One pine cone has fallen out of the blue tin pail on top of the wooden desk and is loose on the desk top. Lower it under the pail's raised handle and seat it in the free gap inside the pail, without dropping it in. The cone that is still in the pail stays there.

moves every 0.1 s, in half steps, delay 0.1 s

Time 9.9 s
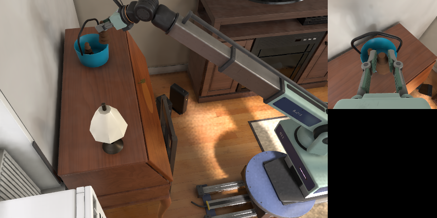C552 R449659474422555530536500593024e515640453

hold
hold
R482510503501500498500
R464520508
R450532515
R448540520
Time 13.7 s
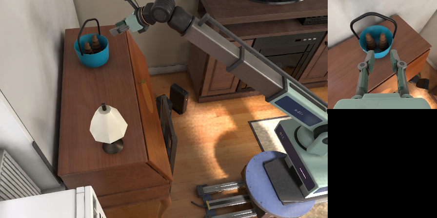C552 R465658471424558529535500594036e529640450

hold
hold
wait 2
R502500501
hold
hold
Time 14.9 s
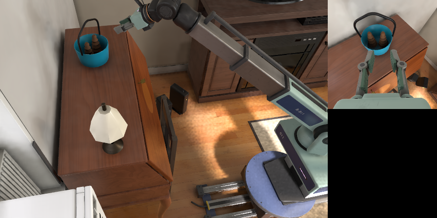C552 R469656469424558529535500594036e533636449

hold
hold
hold
hold
hold
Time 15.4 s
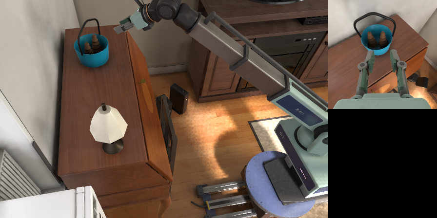C552 R469656469424558529535500594036e533636449

done
